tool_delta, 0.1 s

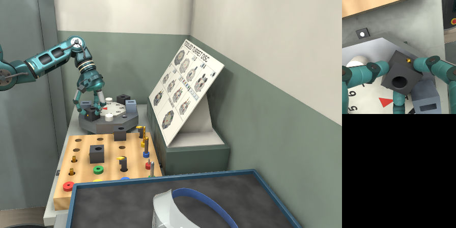R -275 439 947, -1 100 1, -84 -1 54, 43, tips 0 -24 150, 28 16 152, -29 17 152. Base. Camera 1387, 3 42 91, 100 -6 0

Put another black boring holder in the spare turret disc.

R500501499500500500504t500495501i503502500m497502500 B500500500
